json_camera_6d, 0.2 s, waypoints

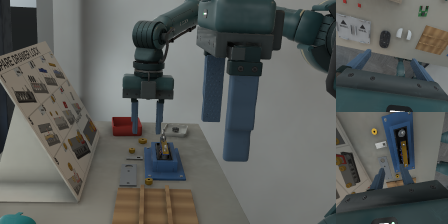R -49 37 897, -5 97 24, 100 3 8, 41. L 53 14 387, -5 97 25, -7 -25 97, 110. Base. Camera 360, 5 -97 -25
{"right": {"position": [-0.049, 0.037, 0.897], "rotation": [-0.072, -0.243, 0.967, 0.996, 0.027, 0.081], "gripper": 0.041}, "left": {"position": [0.053, 0.014, 0.387], "rotation": [-0.997, -0.030, -0.076, -0.066, -0.252, 0.965], "gripper": 0.110}, "base": [0.000, 0.000, 0.000]}

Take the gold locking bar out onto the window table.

{"right": {"position": [-0.023, 0.033, 0.930], "rotation": [-0.072, -0.245, 0.967, 0.997, 0.022, 0.080], "gripper": 0.041}, "left": {"position": [0.053, 0.014, 0.387], "rotation": [-0.997, -0.030, -0.077, -0.066, -0.252, 0.966], "gripper": 0.110}, "base": [0.000, 0.000, 0.000]}
